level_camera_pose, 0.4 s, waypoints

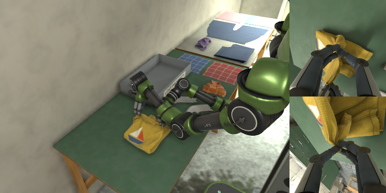R 56 889 874, -31 85 -42, 71 51 50, 0, tips 0 -3 144, 12 11 145, -12 10 146. L -72 893 965, -20 94 -27, 43 33 84, 0, tips 0 8 145, 12 -2 147, -12 -3 146. Base. Camera 1004, -3 62 78, 100 4 0
R514722468469585458571551550000t500500500i500500500m500500500 L482723491480594473543533584000t500500500i500500500m500500500 B500500500

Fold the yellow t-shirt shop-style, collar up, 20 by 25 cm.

R517727472463578450567560544000t500527481i500480490m500476488 L484727493470587460536549579000t500471481i500524486m500522487 B500501500
